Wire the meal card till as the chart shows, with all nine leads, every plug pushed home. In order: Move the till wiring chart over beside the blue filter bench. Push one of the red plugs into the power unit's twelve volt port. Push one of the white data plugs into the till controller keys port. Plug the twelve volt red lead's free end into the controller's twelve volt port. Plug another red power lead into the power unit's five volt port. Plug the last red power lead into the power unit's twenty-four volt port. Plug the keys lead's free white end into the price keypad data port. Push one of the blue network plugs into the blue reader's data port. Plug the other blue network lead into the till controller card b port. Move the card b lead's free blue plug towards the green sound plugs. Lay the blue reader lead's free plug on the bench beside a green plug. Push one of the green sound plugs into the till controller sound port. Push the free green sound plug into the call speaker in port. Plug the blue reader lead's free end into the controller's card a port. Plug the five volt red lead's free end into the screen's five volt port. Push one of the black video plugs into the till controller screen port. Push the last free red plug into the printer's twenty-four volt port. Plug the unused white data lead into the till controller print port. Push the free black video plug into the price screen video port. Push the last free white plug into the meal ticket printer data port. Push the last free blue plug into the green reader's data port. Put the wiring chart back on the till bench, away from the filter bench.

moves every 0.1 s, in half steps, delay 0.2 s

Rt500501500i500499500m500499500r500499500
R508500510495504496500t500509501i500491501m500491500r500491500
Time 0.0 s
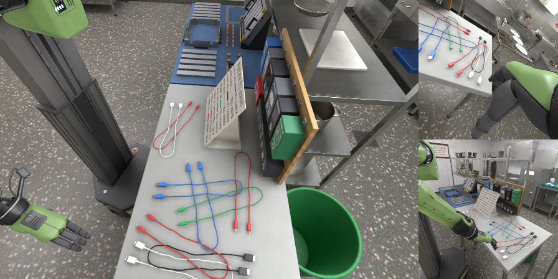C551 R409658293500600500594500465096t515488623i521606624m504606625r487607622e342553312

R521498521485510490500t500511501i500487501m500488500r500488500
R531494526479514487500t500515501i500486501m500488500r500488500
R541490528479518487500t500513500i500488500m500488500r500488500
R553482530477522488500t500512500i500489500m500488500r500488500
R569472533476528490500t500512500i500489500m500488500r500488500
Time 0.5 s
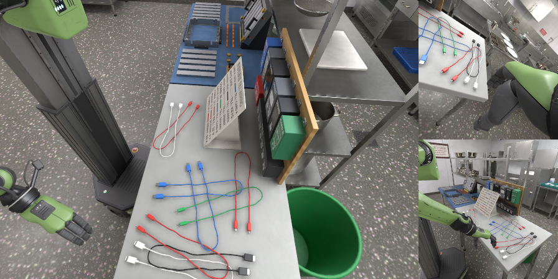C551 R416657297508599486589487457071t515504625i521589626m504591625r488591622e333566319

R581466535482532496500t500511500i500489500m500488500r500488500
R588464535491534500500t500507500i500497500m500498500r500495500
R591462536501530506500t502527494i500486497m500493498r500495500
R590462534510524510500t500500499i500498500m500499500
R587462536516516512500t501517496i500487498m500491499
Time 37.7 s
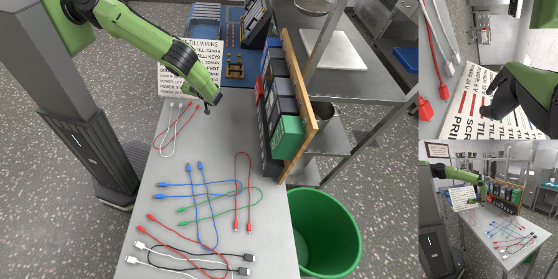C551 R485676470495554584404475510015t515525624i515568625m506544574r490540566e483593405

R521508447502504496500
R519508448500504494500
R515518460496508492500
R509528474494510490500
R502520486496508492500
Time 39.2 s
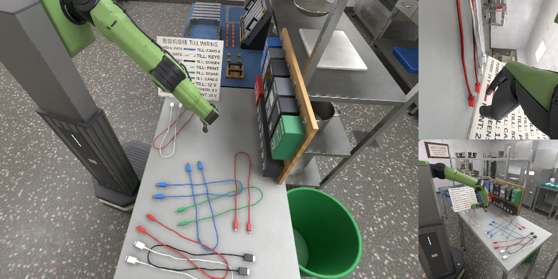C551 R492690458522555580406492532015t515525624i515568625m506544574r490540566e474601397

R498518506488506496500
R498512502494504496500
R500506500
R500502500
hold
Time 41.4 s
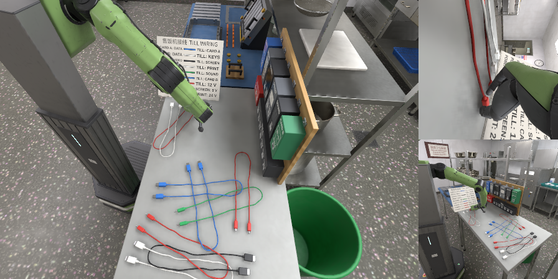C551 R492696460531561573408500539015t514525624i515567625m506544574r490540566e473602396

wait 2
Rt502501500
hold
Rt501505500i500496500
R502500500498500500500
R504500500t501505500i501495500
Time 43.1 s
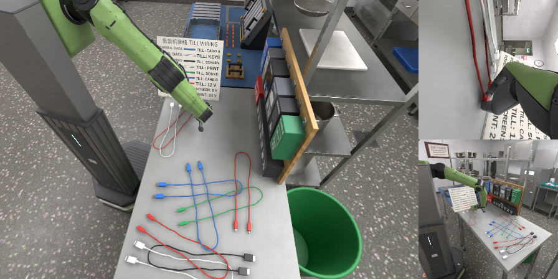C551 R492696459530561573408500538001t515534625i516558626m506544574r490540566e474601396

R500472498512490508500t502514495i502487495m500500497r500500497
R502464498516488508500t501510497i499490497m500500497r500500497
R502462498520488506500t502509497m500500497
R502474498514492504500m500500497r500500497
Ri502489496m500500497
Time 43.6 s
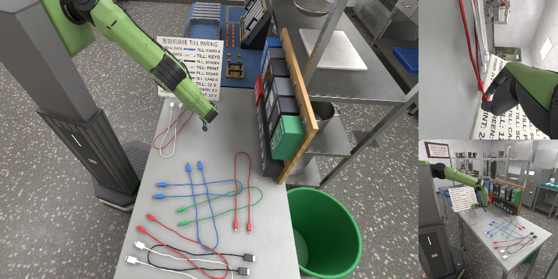C551 R492688459519553583405490529001t515535624i516558626m506544569r490540561e475601397

Rm500500497r500501497
Rm500500497
Rt501510497m500500497r500501498
hold
R508494504500500502500i501490497m500501498r500501499
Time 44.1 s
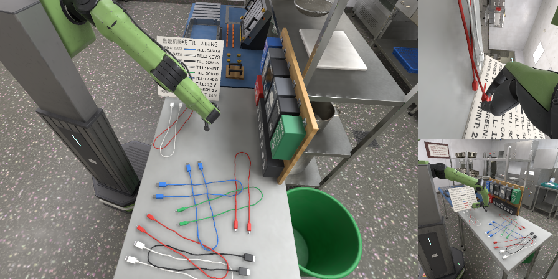C551 R492687459518552584404488527001t515535624i516558626m506544565r490541557e475601398

R532482513496498504500
R555474521490500504500
R573478526484504502500
R581482528480510500500
R577482526476514499500
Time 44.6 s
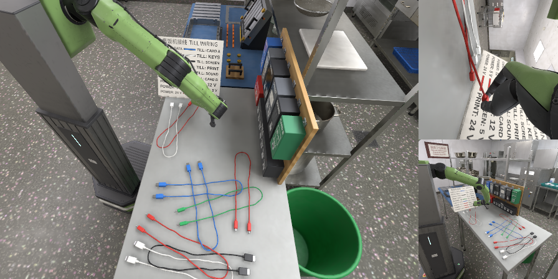C551 R501683462516556581405487528002t515535624i516558626m506545562r490542556e478599401

R567486524476516499500
R559492527476518499500
R555496529478522497500
R555496531482524494500
R555496531484526492500
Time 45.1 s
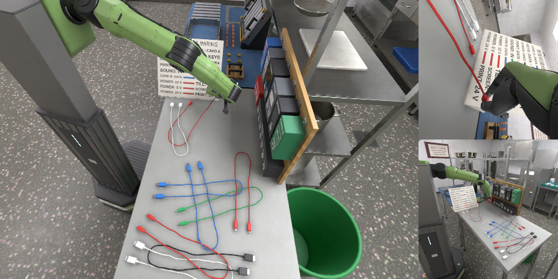C551 R522680469529573561411497545002t515535624i516558626m506545562r490542556e487591412

R553494531486528492500
R547494531490528492500t501512497i502488496r500501499
R543494529492528494500t501511497i502489496
R539496525494530494500t501510497i502490497
R535498523496530492500
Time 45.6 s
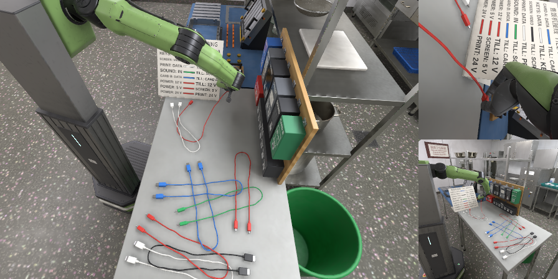C551 R537679477547577543426509566001t515535624i516558626m506545562r490543555e490587416

R530500521498530494500
R526502517500530494500
R522502515500530494500t501509497i501489496
R518502514502530494500
R516502512502532494500
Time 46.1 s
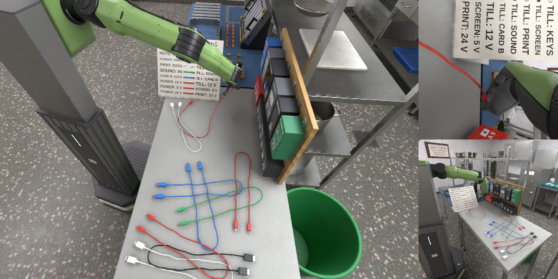C551 R545679481560575527446514583001t515535624i516559626m506545562r490543555e490588417

R514502510500530494500
R512500508500530492500
R508500508502530492500
R506500506502530492500
R504498506504530492500
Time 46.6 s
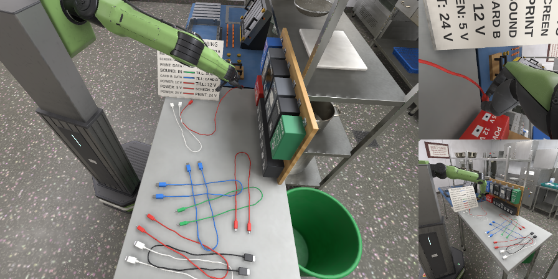C551 R549679483570571509473515595002t515535624i516558626m506545562r490543555e489590416

R506498506506530494500
R510498504508528494500
R520500502510524494500
R538506501512516492500
R542510499510506494500
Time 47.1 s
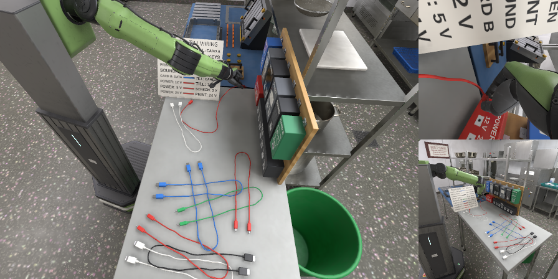C551 R552678484574567492501511599002t515535624i516558626m506545562r490543555e486597414

R524506499506502496500t502511497
Ri501491497
hold
Rt501510497
Ri502490497
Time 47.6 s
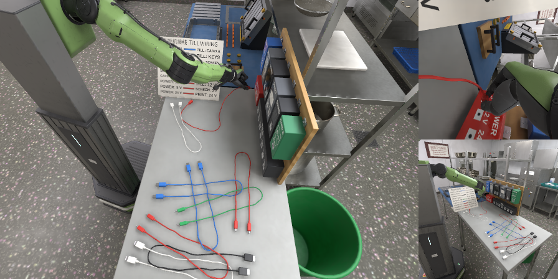C551 R558679484576565492507505600001t516535624i516558626m506545562r490543555e483607415

R500502500
R508514492500498498500
R518526484498498494500
R522526485500500494500
R520520488504500496500
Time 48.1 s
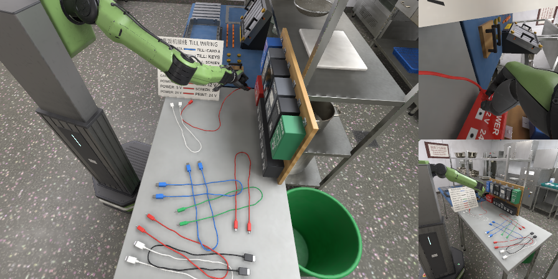C551 R560682482577564493506505600001t516535624i516559626m506545562r490543555e482608415

R514510492504500498500
R510504496504500500500
R508500498504500500500
R506500500
R508500500502500500500
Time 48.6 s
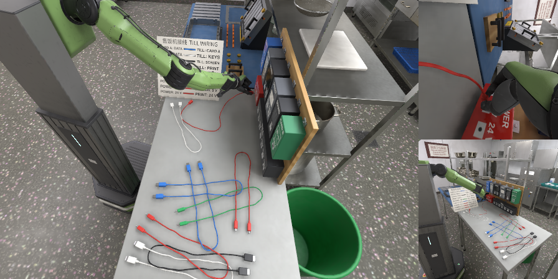C551 R564685480578563495506501600001t516535624i516559626m506545562r490543555e480615418

R508500498504500500500
R504498500502500500500
Rt501511496i501488496
Rt501514495i502486495
Rt501515495i502484494
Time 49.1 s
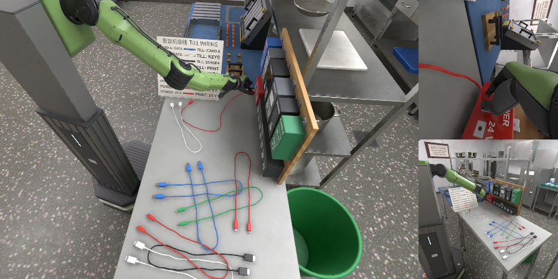C551 R565685480578562496506499600001t516535624i516558626m506545562r490543555e479616419

Rt501517494i503482493
Rt502520492i504479491
R504500498t502523491i505476490
R506498496t502522491i502477490
Rt502522491i500476490
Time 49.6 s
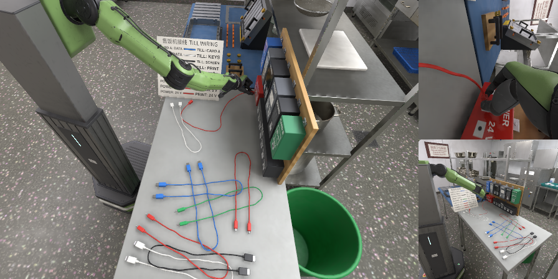C551 R566685480578562496506499600000t516536624i520558626m506545562r490543555e479616419

R506500496t503523490i505475489
hold
R506500498
hold
R506500496
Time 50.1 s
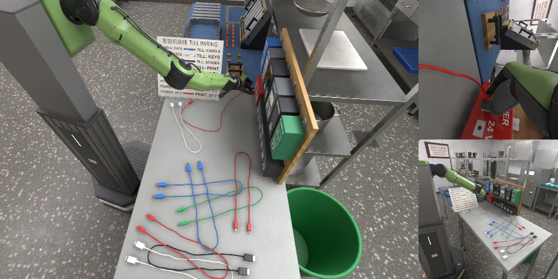C551 R566685480578562496506499600000t516537623i516558626m506545562r490543555e479616419

hold
hold
R508500494500502498500
R512500492t502527488i506470486
R512500490t502528487i506469484
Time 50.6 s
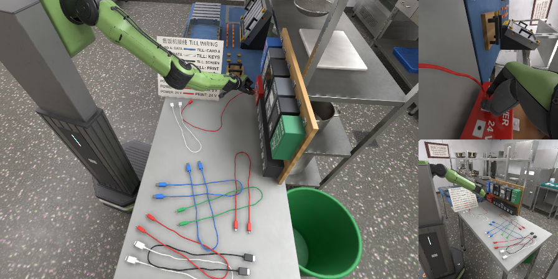C551 R566685480578562496506499600000t516537623i516558626m506545562r490543555e480616419

R514500488
R516502488
R516502488500502498500
R516502488
Ri505468483
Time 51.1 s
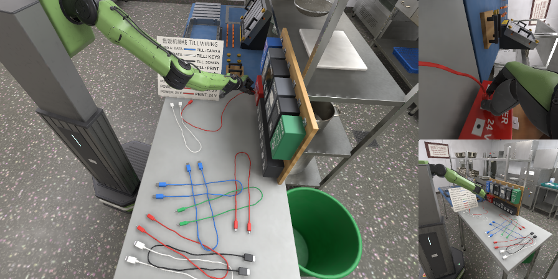C551 R567685480579562497506498600000t517537623i517558626m506545562r490543555e479617420

hold
hold
hold
hold
R510502490498502498500
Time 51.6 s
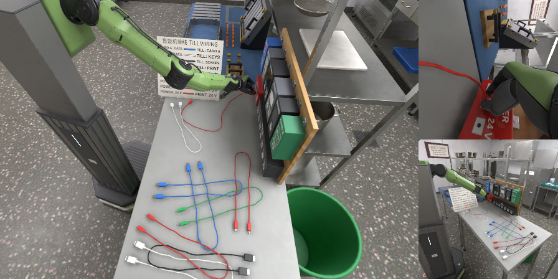C551 R568685479579562497506497600000t517537623i517558626m506545562r490543555e479617420

R512502490
R514502490
R514502492498502498500
hold
R512502490t501522491i503475489
R504502496500500502500t500507498i501491497
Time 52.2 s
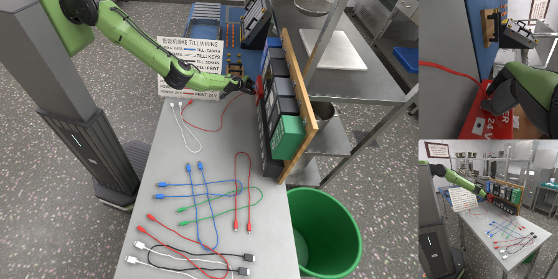C551 R568685480579561497506497600000t517537623i517558626m506545562r490543555e479618420

R494502500500498504500t500499500i500501500
R494504502t500498500i499502500
Rt500497500i499503500
Rt500496500i499503500
R498498502t499494500i499505499m500499505r500498505
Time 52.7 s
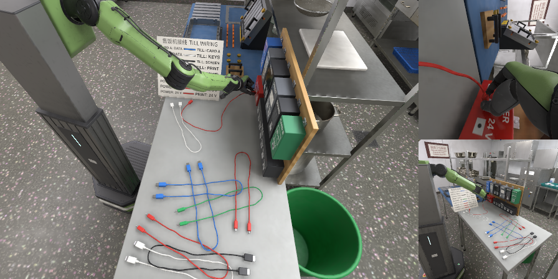C551 R567685479578562498505497600003t517535624i517561626m506545562r490543555e479617419

Ri499504499m500499504r500499505
Ri499502499m500499507r500499505
R500498498t499499501m500500504r500499506
R496492498498500502500m500500502
R490484500498500504500m500500502r500499504
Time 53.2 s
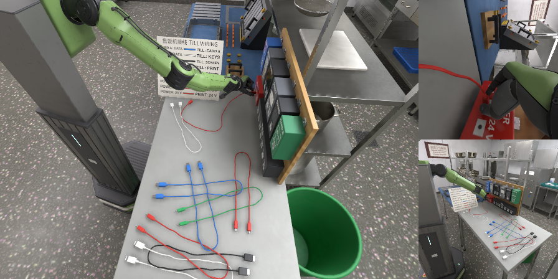C551 R567685480578562498505497600011t516529624i515566625m506543568r490542561e479617419

R484476502496500506500m500500502
R478472501494498508500t500496500i500504500m500500502
R476472499496488510500m500500502
R478478497498478512500m500500502
R484486492500472512500t500498500m500500502
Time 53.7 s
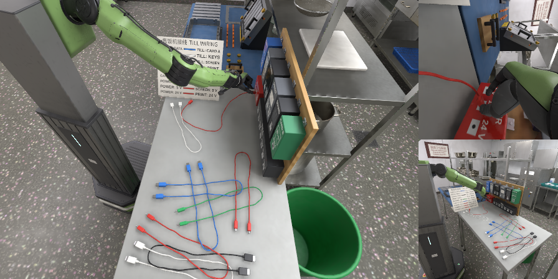C551 R563680480575566497503501600014t515527625i515568625m506543571r490540566e484605415

R488490486500470512500m500500502
R486494482502470510500
R484496480502470510500
R479496475500472510500
R475498473500472510500
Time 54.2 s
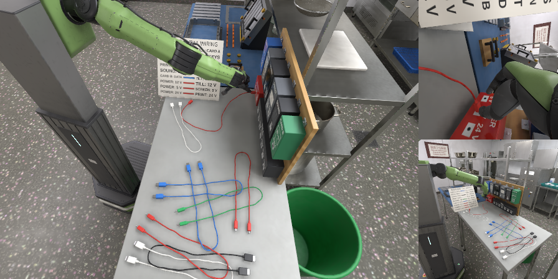C551 R558677478566573516476500597018t515524625i515570625m506543574r490540566e487596414

R471500469500472510500
R467500467500472510500
R461500465498472510500
R459500463500472510500
R457498461500472510500
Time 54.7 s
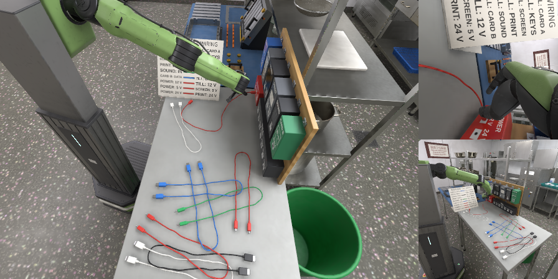C551 R551677471554578531454497589018t515524625i515570625m506543574r490540566e487594414

R455498459500474512500
R457498459500476512500
R457498459502478510500
R457498459502478510500
R457498459502480510500
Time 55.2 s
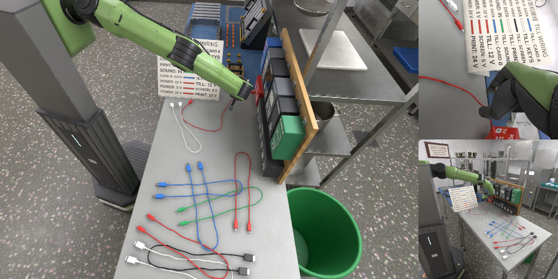C551 R538677460535583543432491573018t515524625i515570625m506543574r490540566e487592412

R459500459502484512500
R463500463500488510500
R477500477500492506500
hold
R498500500
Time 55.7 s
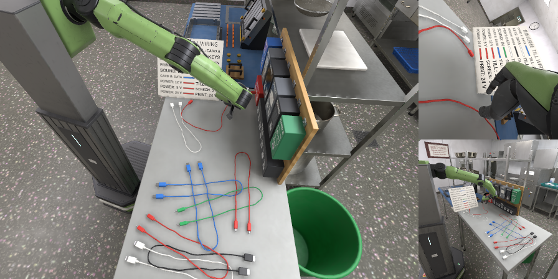C551 R528678450521585549423484562018t515524625i515570625m506543574r490540566e486592409

hold
B500500501
B500500511
B500500526
R500500504 B500500537
B500500534
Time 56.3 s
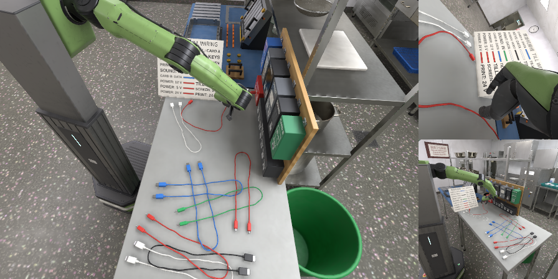C551 R526678450519585549422483560018t515524625i515570625m506543574r490540566e486592410

B500500519
R500500496 B497500507
B489500507
B480500514
B471499522
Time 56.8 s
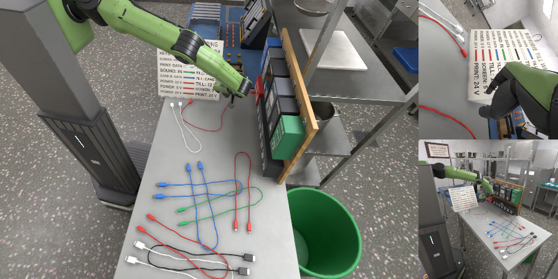C551 R525678465515585550416483552018t515524625i515570625m506543574r490540566e488592421

R498498500 B463499528
B455499533
B449498538
B443498545
B438497548
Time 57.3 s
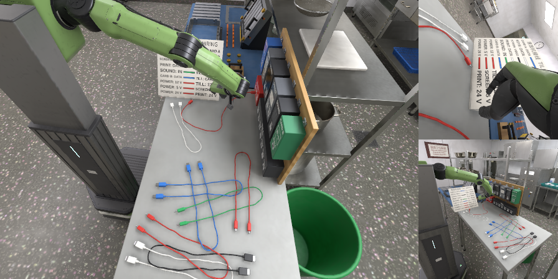C551 R518678462509585552412483543018t515524625i515570625m506543574r490540566e486592414

B435497551
R498500499 B433497552
B431497553
R500500500 B431496554
B432496553
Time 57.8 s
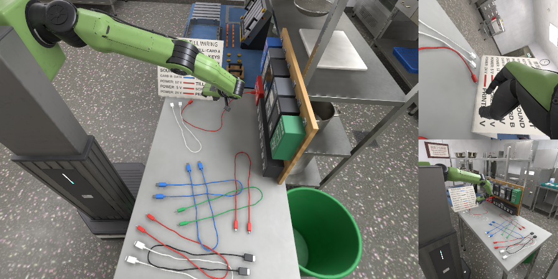C551 R507678456499585553405483526018t515524625i515570625m506543574r490540566e485592402

B435497549
B438497546
B443497545
B449498540
R500500503 B456498533
